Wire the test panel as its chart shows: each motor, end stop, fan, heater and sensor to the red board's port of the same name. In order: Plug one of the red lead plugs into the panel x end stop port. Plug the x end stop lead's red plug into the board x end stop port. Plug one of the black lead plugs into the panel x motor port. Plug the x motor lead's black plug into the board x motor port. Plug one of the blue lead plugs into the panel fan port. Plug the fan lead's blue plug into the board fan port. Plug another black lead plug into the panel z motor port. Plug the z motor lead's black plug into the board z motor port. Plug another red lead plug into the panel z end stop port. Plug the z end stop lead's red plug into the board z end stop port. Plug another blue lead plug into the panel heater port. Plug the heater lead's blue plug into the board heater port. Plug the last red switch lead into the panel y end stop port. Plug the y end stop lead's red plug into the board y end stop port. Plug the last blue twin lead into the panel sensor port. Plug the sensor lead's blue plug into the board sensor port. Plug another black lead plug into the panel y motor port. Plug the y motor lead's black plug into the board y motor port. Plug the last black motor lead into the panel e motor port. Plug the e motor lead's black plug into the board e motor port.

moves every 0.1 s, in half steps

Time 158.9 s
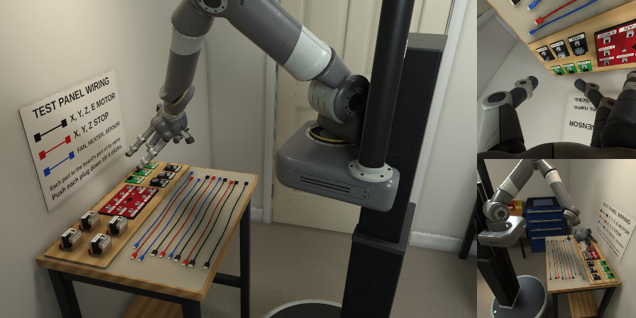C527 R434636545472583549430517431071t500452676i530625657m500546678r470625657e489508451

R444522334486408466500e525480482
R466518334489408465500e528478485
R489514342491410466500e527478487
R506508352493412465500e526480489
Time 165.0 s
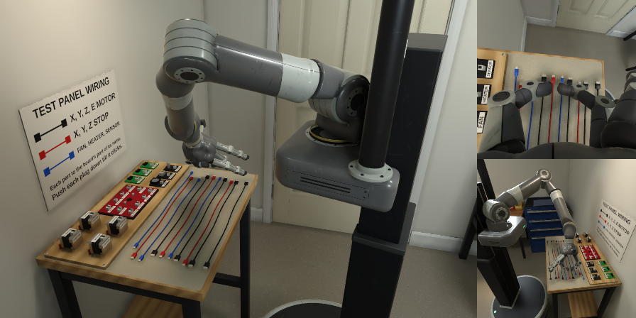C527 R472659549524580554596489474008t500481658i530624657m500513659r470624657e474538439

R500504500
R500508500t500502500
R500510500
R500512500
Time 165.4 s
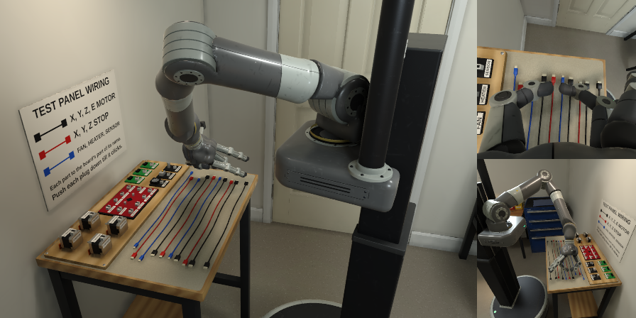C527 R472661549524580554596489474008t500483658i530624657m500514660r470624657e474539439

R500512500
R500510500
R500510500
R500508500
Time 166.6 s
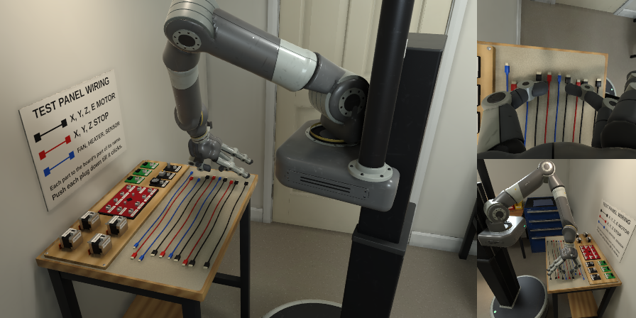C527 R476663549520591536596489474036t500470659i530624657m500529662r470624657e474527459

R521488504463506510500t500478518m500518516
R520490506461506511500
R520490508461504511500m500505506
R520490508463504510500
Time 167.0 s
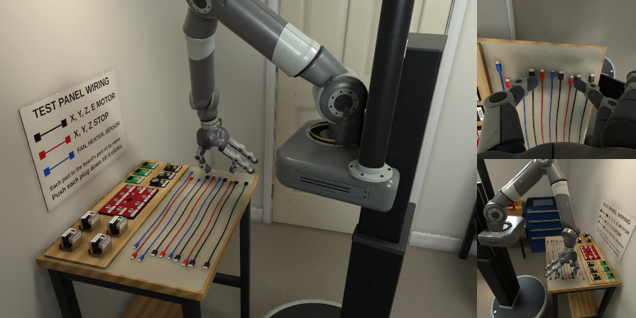C527 R480661550513599509596489474071t500451676i530624657m500545677r470624657e482512486

R520490506471502508500
R518492505481502506500t500501499
hold
hold
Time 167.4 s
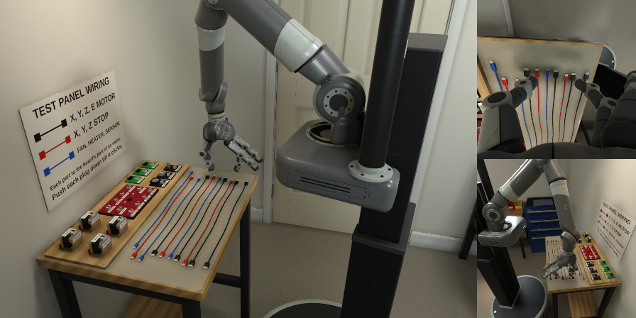C527 R483660550510599498596490474072t500451676i530624657m500547678r470624657e488509498

hold
hold
R492498498513498496500t500504494m500496494
R483498494529496492500t500509488m500488482
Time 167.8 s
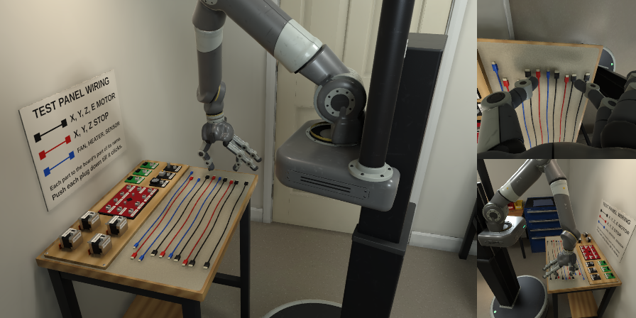C527 R482660550512599504596490474065t500454674i530624657m500543675r470624657e487509495

R479500489537496490500t500511482m500489483
R480502492538496488500t500510486m500490489
R479500493537496490500t500507492m500490497
R479500493537496490500t500504497m500489499
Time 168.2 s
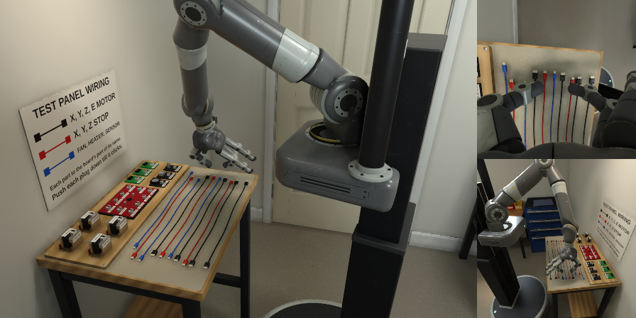C527 R477660549519593530596489474038t500467657i530624657m500528660r470624657e479516471

R479502493539496489500t500503500m500488500
R479502493539496491500t500504501m500488500
R479500493530496493500t500506501m500495500
R481498497521498495500t500511501m500495500
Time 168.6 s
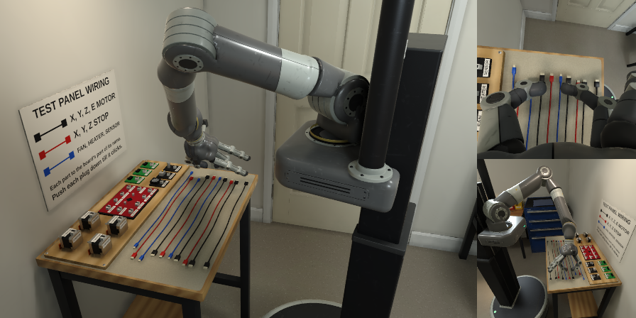C527 R473659548524582551596489473022t500472658i530624657m500517660r470624657e474534444

R489500499511498497500t500512501
Rt500500499m500497499
Rt500504497i500496504m500488494r500496504
Rt500503500i500501500m500499500r500501500
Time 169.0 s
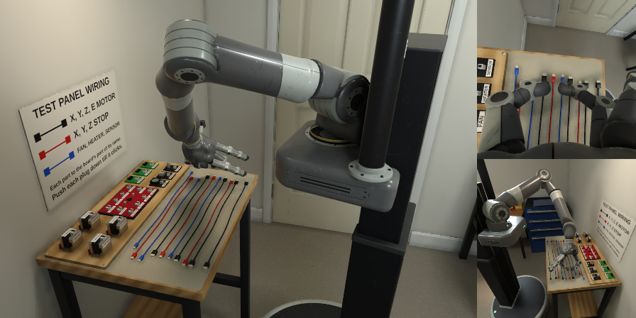C527 R472659548524581554596489474008t500478657i530624658m500510657r470624658e474538439

Rm500502501
R500502500t500504501
R502506501
R502510501
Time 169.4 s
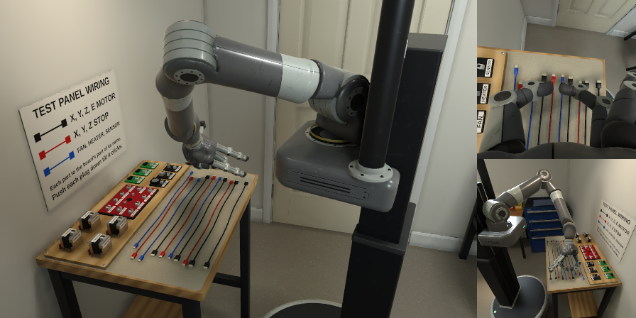C527 R472660548524581554596489474008t500482658i530624658m500514660r470624658e474539439

R500510500e495504509
R500510500e495504509
R500510500e495506504
R500510500e496508503
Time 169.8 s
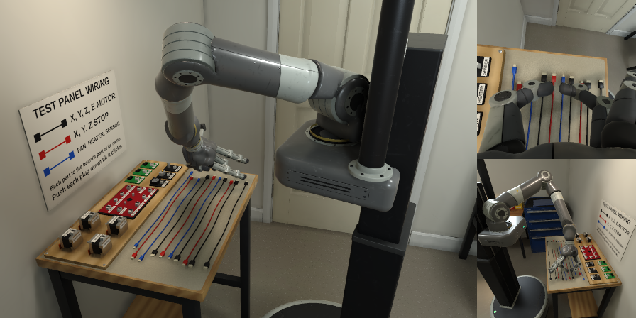C527 R472663548524581554596489474008t500483658i530624658m500514660r470624658e473540440

R498510499e496508503
R500508500e497508501
R500506500e498504504
R500504500
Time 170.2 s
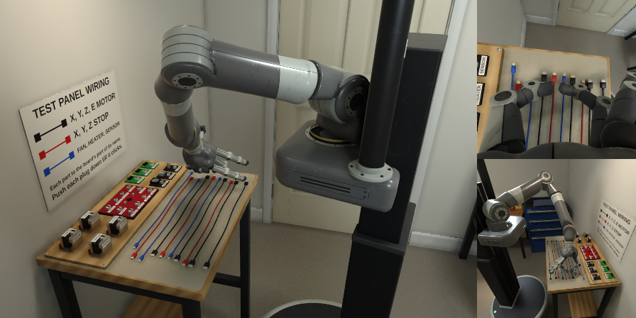C527 R472664548524581554596489474008t500483658i530624658m500514660r470624658e472541440

hold
hold
R504518513
R506534523
R505536521
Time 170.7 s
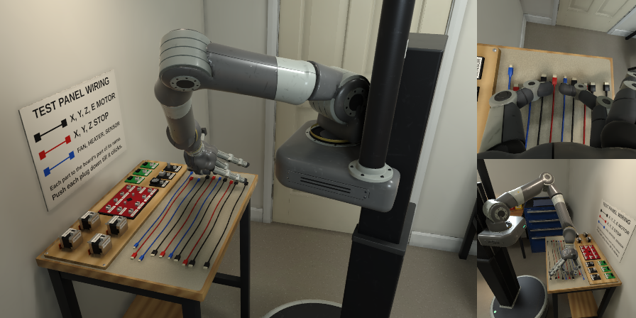C527 R473668551524580554596489474008t500483658i530624658m500514660r470624658e470544444

R503530511
R503520504
R502512501
hold
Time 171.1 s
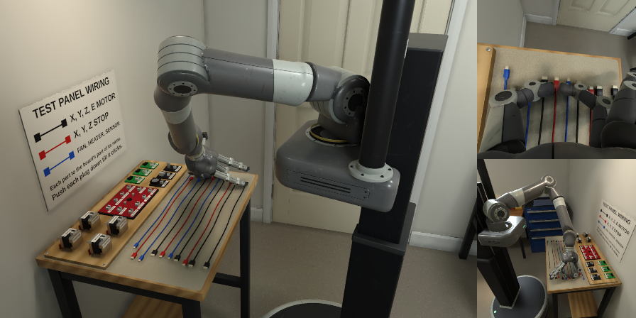C527 R473672552524581554596489474006t500485656i530624658m500514660r470624658e469547446

Rt500498503
Rr500502498
Rt500496504
Rr500502497
R502508501t500495505r500503497
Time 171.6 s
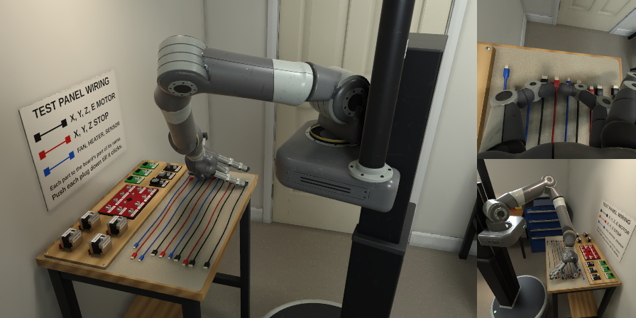C527 R473672552524581554596489474005t500486656i530624658m500514660r470623658e469547446

R502512501r500504496
Rt500494505r500505494
Rt500493506
Rr500505494
Rt500492507r500506493
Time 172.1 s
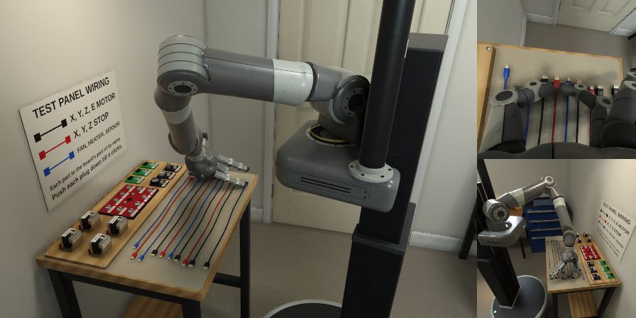C527 R473673552523581554596490474005t500486656i530624658m500514660r470623658e469547446

Rt500493506i500501499r500504495
Rt500501503m500496500r500502498
Rt500502502r500501499
Rt500502502m500495500
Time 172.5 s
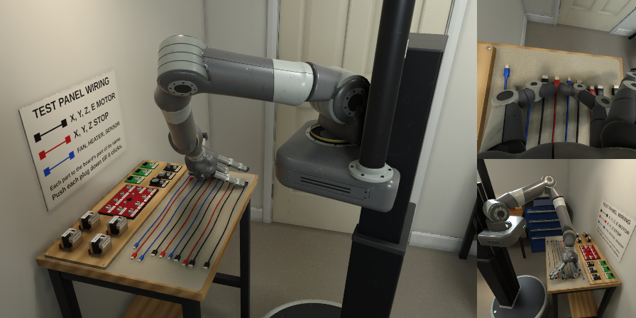C527 R473673552523581554596489474001t500488656i530623659m500512660r470624658e469547446

Rt500502502m500495500
Rm500499500
R504510502t500501503m500500499
Rt500501502m500500499
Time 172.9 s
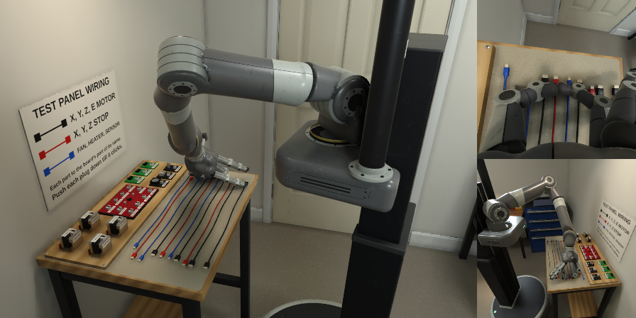C527 R473673552524581554596489475000t500490655i530623659m500511661r470624658e469547446

Rt500501502
Rt500501503
hold
Rt500501502
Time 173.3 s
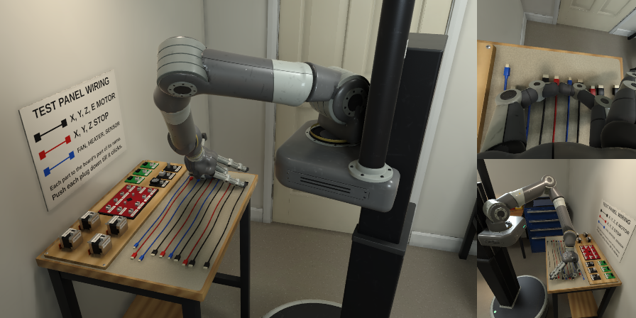C527 R472673552524581554596489475000t500492656i530623659m500512661r470624658e469547446

Rt500502502
Rt500498501i500501499m500496498
Ri500498502r500497502
Ri500496503r500496504
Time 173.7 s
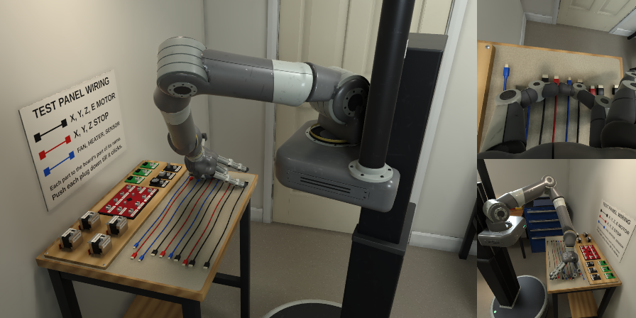C527 R473673552524581554596489474000t500491655i530621660m500512660r470622659e469547446

Ri500496503r500495504
Rr500495504
Ri500501499
Rr500492506
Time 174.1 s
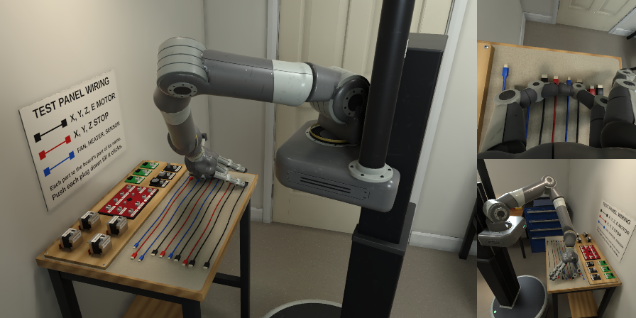C527 R473673552524581554596488474000t500491655i530614666m500511660r470623658e469548446

R503506504t500501501m500495497
R503500504t500505499i500503498m500489494
R503490504t500509496i500501500m500483489
R501478503i500498501m500483489r500492506
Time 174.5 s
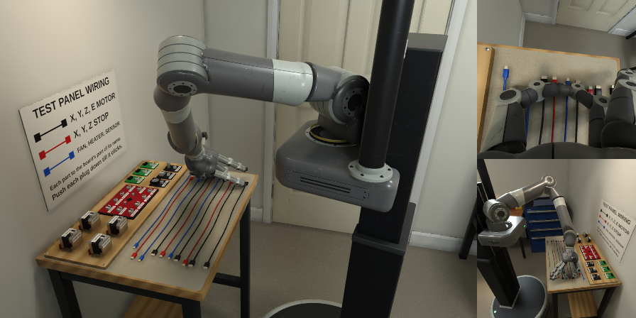C527 R473671552525581554596488474000t500492655i530614666m500509659r470617663e469547446

R502472501t500509496i500496503r500492506
R503478499i500493505m500483490r500492505
R500486500i500493505r500492505
Ri500497502r500492505
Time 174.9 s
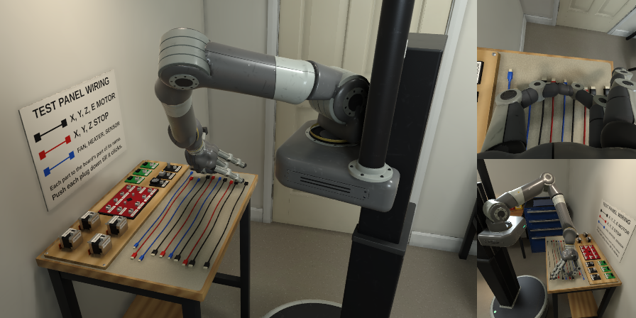C527 R473667552524581554596489474000t500492656i530607671m500509660r470608669e470543445

R500498500t500509495m500483489r500492505
Rt500508495m500484489r500492505
Rt500504497i500497502m500489493r500491504
R499498497t500502498i500498501m500492494r500494503
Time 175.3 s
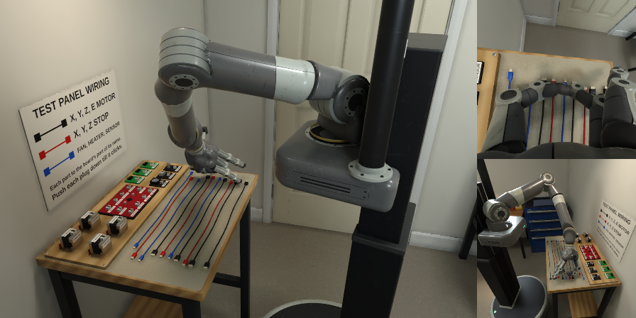C527 R473667552524581554596489474000t500492656i530604673m500509660r470597675e470543445

R497492489500498496500t500498500i500505496m500497497r500506497
R495486484499496493500t500492501i500515489m500505499r500517490
R495488484498496495500t500489502i500517488m500508501r500521487
R497492489i500522483r500518487
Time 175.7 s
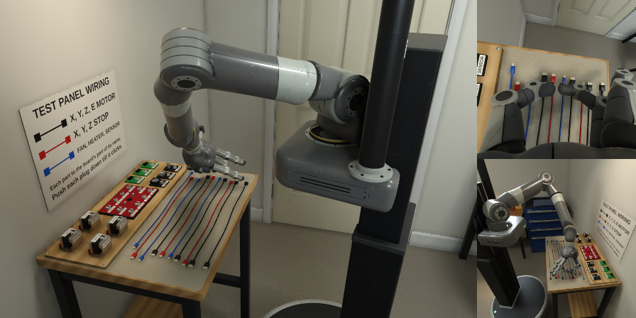C527 R472665549526580554596485476007t500484657i530613666m500514659r470614665e472543441

R500496496499498497500t500495501i500515487r500513490
Ri500508493m500501501r500508493
Ri500504496
Rt500501501i500504496m500499500
hold
